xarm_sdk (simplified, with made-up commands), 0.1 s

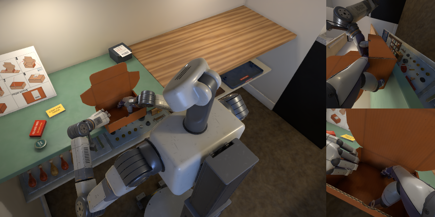R 519 47 869, 5 35 -94, 100 3 6, 91, tips 18 -5 124, 21 101 125, 4 102 125, -13 104 121, -27 101 104. L 531 175 877, 64 -17 -75, 10 99 -14, 6, tips 12 -39 123, 21 -60 125, 4 -61 123, -12 -61 121, -28 -63 109. Base. Camera -243 343 1873, 51 -38 -77, -57 -82 3
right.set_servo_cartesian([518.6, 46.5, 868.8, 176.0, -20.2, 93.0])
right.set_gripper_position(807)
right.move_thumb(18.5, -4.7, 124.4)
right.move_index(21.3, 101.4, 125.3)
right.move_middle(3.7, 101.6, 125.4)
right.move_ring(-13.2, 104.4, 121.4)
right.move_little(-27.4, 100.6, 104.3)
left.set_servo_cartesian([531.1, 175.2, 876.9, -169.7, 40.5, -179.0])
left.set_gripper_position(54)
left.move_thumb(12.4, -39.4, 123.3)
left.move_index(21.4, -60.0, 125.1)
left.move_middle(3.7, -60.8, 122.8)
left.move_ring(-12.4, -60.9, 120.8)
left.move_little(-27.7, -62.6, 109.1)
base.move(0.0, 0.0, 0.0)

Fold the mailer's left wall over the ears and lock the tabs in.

right.set_servo_cartesian([517.6, 47.0, 852.5, 177.5, -20.1, 92.6])
right.set_gripper_position(792)
right.move_thumb(12.3, -3.2, 124.3)
right.move_middle(3.7, 101.4, 125.4)
right.move_ring(-13.2, 89.4, 123.4)
right.move_little(-27.7, 101.9, 104.0)
left.set_servo_cartesian([535.1, 175.7, 856.8, -170.1, 40.1, -179.5])
left.set_gripper_position(0)
left.move_thumb(16.2, -47.5, 120.3)
left.move_index(20.4, -57.1, 123.1)
left.move_middle(3.7, -60.8, 123.8)
left.move_ring(-12.4, -60.9, 121.8)
left.move_little(-27.7, -61.6, 109.1)
base.move(-0.1, 0.0, 0.0)
